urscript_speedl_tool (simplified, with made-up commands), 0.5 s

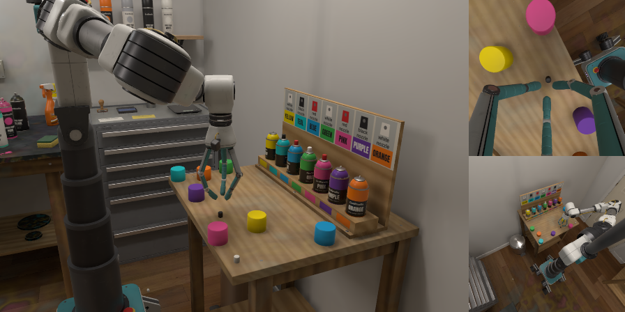R -34 445 942, 0 100 0, -79 0 61, 24, tips 0 -18 199, 16 9 200, -16 9 199. Base. Camera 1364, 0 33 94, 100 -1 0

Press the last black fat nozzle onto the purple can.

speedl(in_tool([-0.001, -0.001, 0.005, 0.00, 0.00, 0.00]), a=5)
rq_move(219)
set_thumb([0.000, 0.000, 0.000])
set_index([0.000, 0.000, 0.000])
set_middle([0.000, 0.000, 0.000])
set_base([0.000, 0.000, 0.000])
